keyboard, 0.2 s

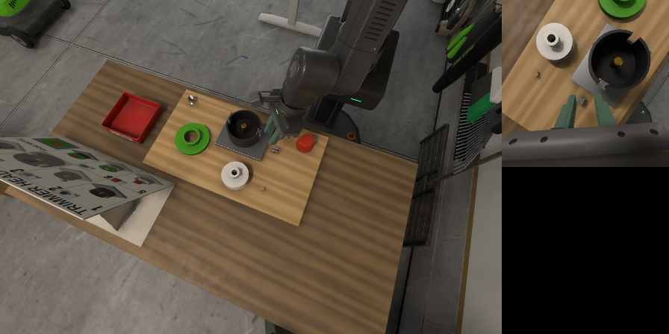R 35 573 303, -29 95 -8, -27 0 96, 28. Camera 676, -3 94 35, 100 3 0

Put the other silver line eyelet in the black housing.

> d5 f9 s3 e8
